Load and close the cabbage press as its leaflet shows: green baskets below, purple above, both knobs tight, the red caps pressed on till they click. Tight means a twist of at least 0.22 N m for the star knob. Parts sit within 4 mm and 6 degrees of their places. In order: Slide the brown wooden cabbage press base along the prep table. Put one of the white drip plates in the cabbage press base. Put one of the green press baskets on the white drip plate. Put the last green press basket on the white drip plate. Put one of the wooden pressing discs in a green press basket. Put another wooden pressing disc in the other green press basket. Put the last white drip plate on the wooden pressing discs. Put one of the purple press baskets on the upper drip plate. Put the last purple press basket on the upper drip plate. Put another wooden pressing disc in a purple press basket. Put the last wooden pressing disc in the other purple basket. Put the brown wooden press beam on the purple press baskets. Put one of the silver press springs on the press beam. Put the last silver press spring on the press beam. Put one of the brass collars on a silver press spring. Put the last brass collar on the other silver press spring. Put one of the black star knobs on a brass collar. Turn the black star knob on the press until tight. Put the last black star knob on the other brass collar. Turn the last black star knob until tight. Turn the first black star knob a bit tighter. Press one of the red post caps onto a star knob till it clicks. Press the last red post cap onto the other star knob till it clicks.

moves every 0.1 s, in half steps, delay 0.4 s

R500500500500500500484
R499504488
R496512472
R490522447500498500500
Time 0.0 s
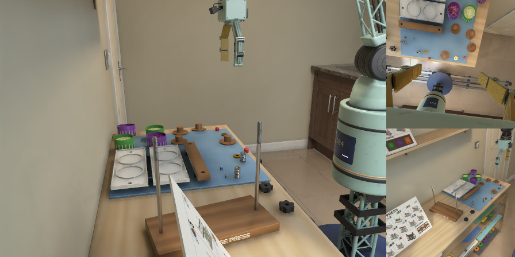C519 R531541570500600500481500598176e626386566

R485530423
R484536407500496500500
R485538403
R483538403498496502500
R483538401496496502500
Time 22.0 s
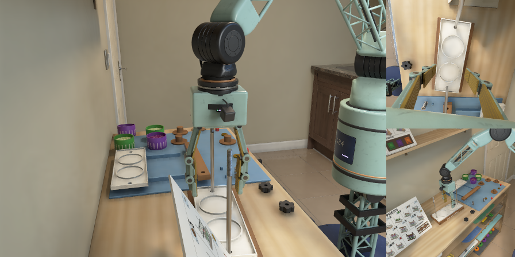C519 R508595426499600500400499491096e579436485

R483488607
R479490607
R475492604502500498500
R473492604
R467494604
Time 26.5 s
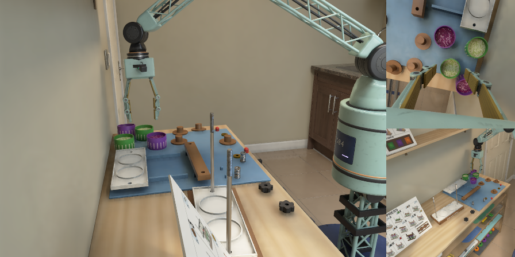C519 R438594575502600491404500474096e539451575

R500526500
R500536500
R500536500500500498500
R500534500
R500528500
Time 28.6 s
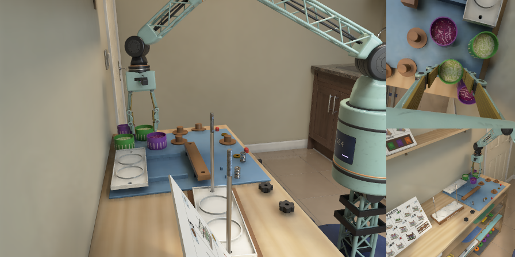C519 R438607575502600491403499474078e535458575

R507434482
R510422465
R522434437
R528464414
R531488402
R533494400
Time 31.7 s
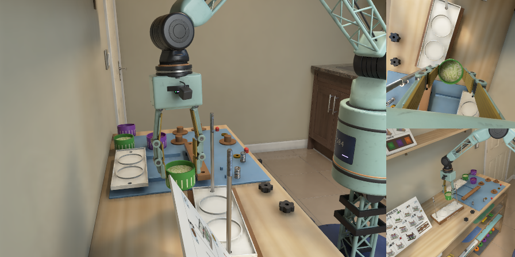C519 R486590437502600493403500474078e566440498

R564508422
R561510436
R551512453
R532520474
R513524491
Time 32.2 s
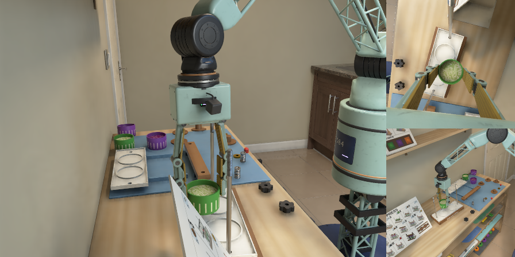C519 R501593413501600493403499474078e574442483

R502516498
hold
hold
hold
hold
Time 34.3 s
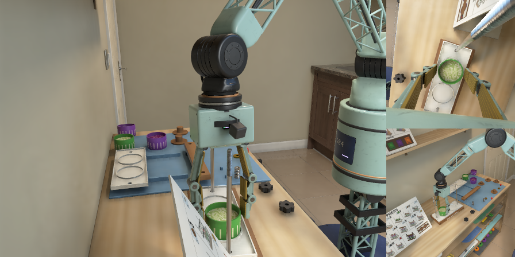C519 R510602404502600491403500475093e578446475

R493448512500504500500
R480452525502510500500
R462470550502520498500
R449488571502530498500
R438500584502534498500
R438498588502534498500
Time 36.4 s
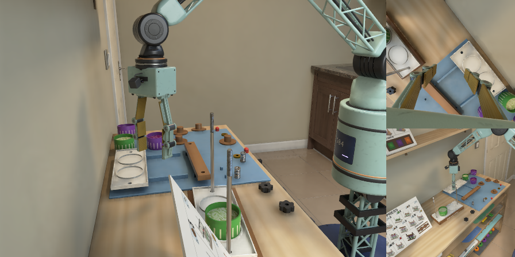C519 R462589473497600495424501565096e556441516

R451502593502534504500
R451504595502534502500
R449504595502536502500
R449504595502536504500
R451502593502534504500
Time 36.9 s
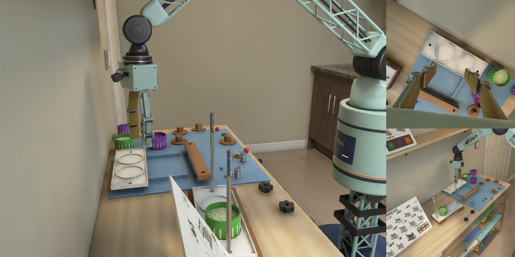C519 R448590499495600497450501587096e549444529

R451504595502534504500
R451504593502534504500
R456502581502532504500
R465506564502526504500
R479516539502514504500
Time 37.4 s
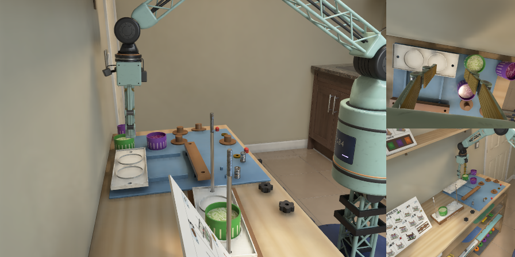C519 R434590525494600498482501598096e542450543

R491520517502506504500
R498516504502502502500
hold
R500500498
hold
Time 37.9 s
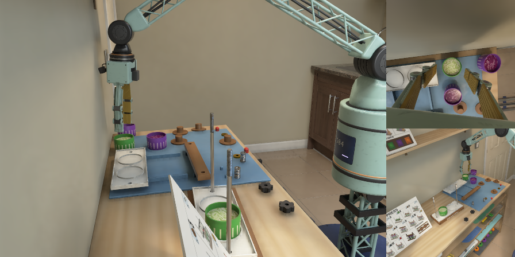C519 R424592545492600500508501600096e536456554

hold
hold
R498512502
R498526502
R498536502
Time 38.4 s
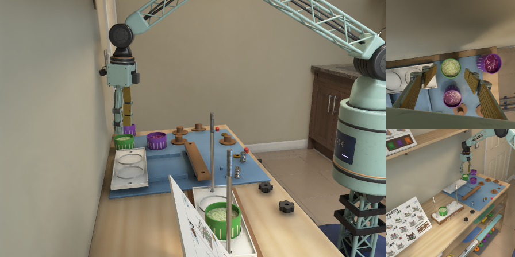C519 R423595546491600500509500600096e536457554

R500536500
R500532500
R500528500
R500522500
R500520500
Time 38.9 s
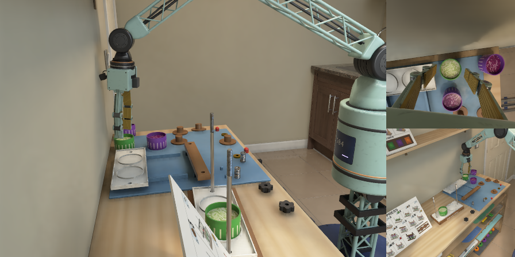C519 R423600546491600501509500600096e534459554

R500512500
hold
hold
hold
hold
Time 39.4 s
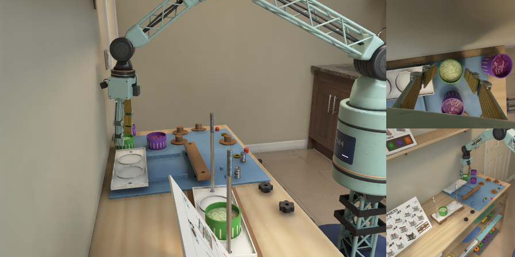C519 R423607546491600501509500600096e532463553

R500500500500500500475
hold
hold
hold
hold
hold
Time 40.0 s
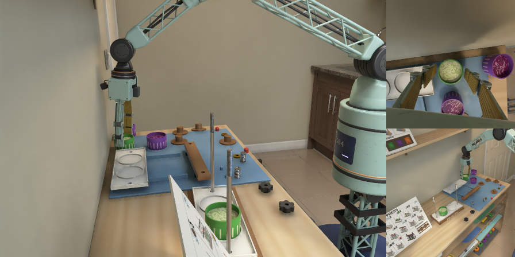C519 R423607546491600501509500600096e532463553

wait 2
R500482500
R502462496
R513446479500502500500
R523450457500506498500
R537466432502510498500
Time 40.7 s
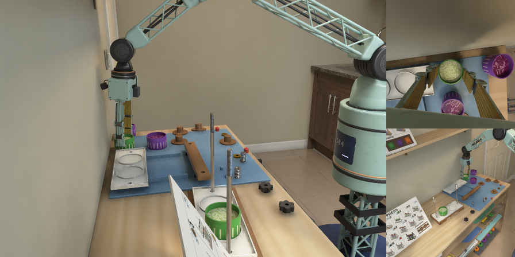C519 R423607546491600501509500600078e532463553

R546484417502512498500
R550496409500512498500
R553496407500512498500
R553496407498512498500
R550494409498512498500
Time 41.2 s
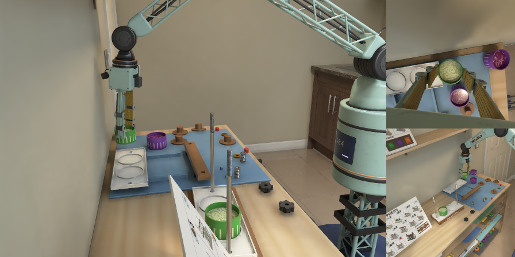C519 R428596537491600501513501599078e538454548

R550496409498512496500
R550496409498512496500
R550496409498512498500
R550496409498512498500
R550496409498512498500
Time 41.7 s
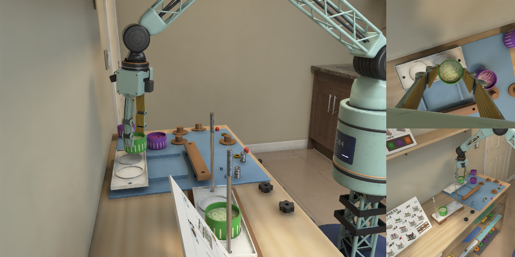C519 R442595512490599503526500597078e546446533

R552496409498512498500
R550496409498512498500
R550496409498512498500
R551496407498512498500
R551496407498510500500
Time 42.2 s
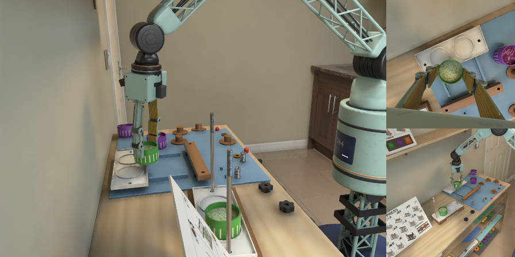C519 R456595486492600504537500593078e554443518

R550496409500510500500
R552496409500512498500
R554496412498512498500
R554498414498512500500
R562498416498512500500
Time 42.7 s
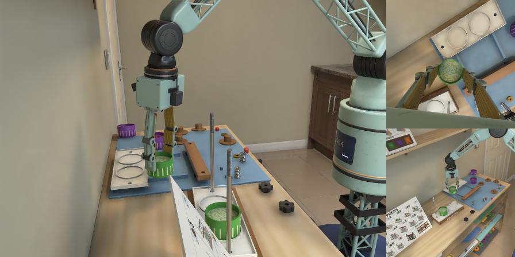C519 R470594461492600504548500588078e562441503

R570498423498512500500
R580500439498510498500
R587502460498510498500
R579506489
R563508514
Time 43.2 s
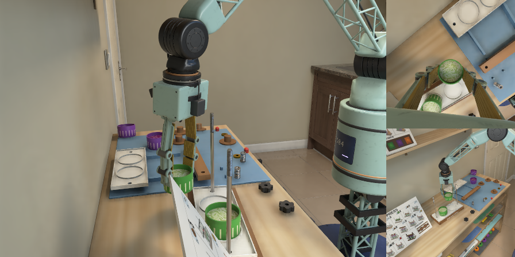C519 R486593436492600506558500581078e571442489

R535516518
R513522509
R502516502
hold
hold
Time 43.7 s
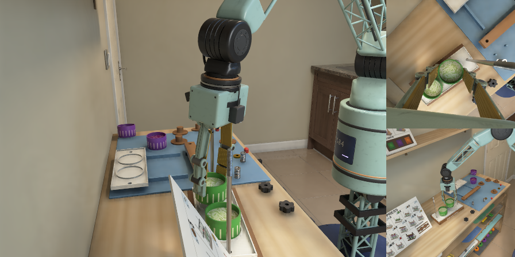C519 R507594428491599506564501577078e582435483

hold
R500506502500502500500
R500512502
R500518500
R500518500
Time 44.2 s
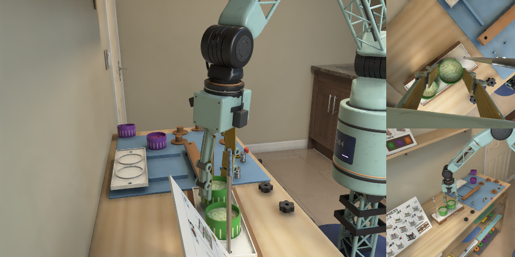C519 R508598430493600506564500577078e581436483

R500510500498500502500
R500502500
hold
hold
R500502500500500500514
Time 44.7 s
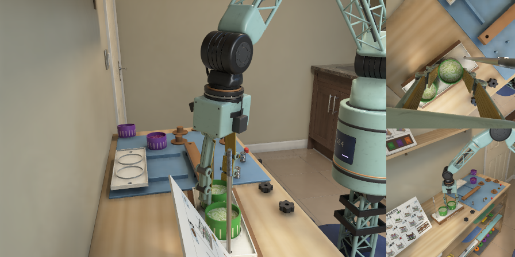C519 R508601430493600506564500577078e580438482

hold
hold
hold
hold
hold
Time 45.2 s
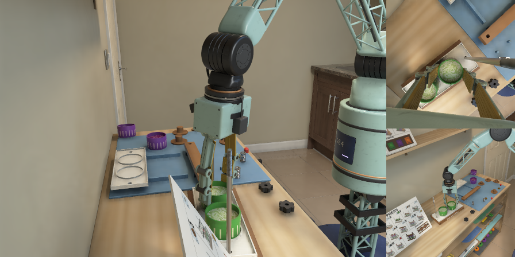C519 R508602430493600505564501576078e580437482

R500480500
R502460502500500500460
R511450509500502500460
R521454515500502500460
R544468535500500500460
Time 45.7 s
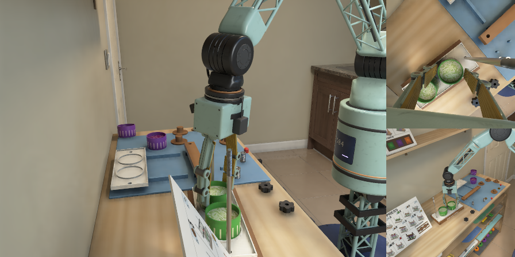C519 R508602430493600505564501576093e580437482

R562486556500500498468
R565498575500502498500
R554498588500502496500
R539498599500502496500
R521502604500502494500
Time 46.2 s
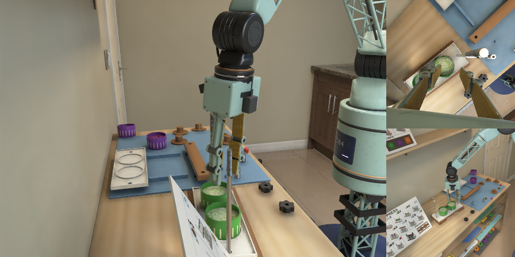C519 R516591436492600504565502576058e587428488

R503504606
R487504605502502494500
R475504604502504496500
R465504602
R461504600502502498500
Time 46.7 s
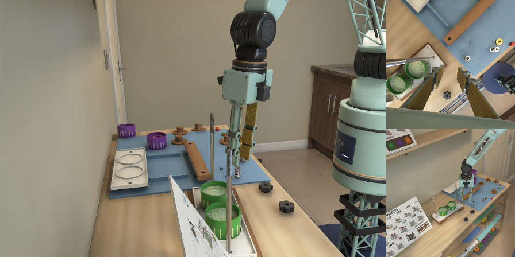C519 R527591461493600502566503575048e593415502

R457504597502502498500
R457504599
R457506599502502498500
R457506599
R457506599
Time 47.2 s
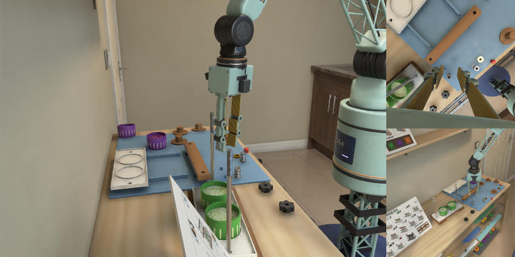C519 R519592489495600501567502574048e586412518

R457504597504502500500
R457504597
R457504597502502500500
R459504599
R457506599502502500500
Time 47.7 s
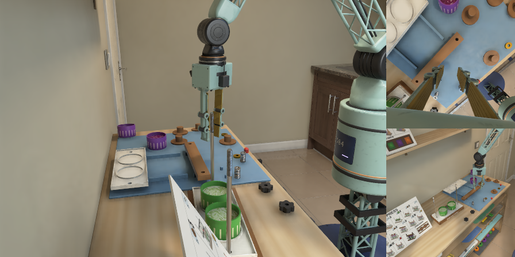C519 R507593517497600501568501573048e578414535

R457506597
R457504597
R457504597502502500500
R457506599
R457506599
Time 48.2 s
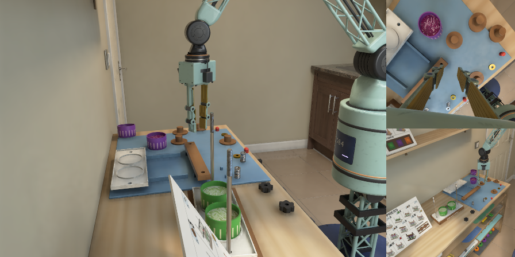C519 R496594544499600500569501572048e570417551

R457504597504502502500
R459506595
R464506586502502500500
R471508568
R479518541
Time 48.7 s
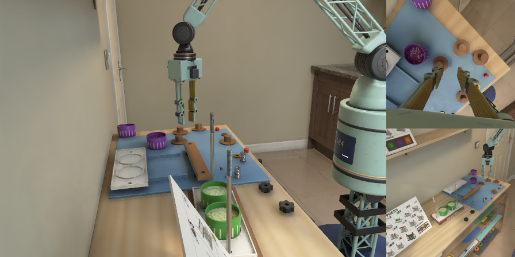C519 R484595571500600499570501571048e563422567

R491522517
R498516504
hold
hold
hold
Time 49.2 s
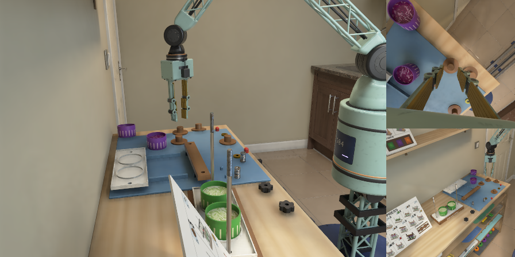C519 R476599589501600498571501571048e558429580

hold
hold
R500514498
R502528498
R502536498
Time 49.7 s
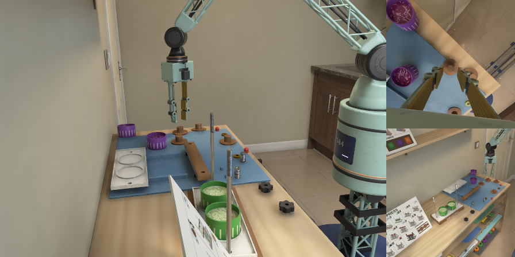C519 R476600589500600500571500571048e557430580

R502534500
R500530500
R500524500
R500510500
R498502500
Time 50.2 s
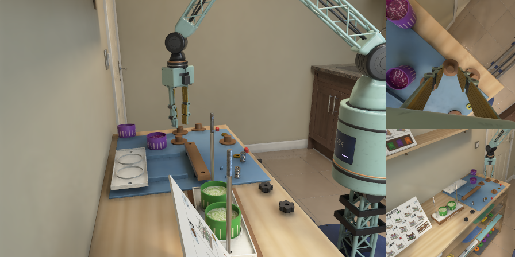C519 R477606589500600500571500571048e554432580

hold
hold
R500500500500500500472
hold
hold
hold
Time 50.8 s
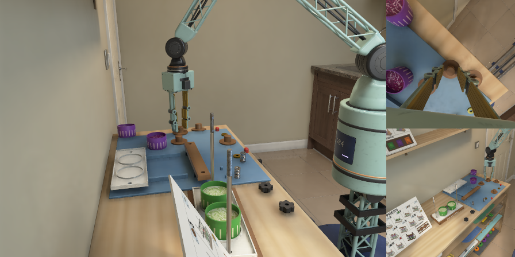C519 R476610589500600500571500571048e552435580

hold
hold
hold
hold
R500482498
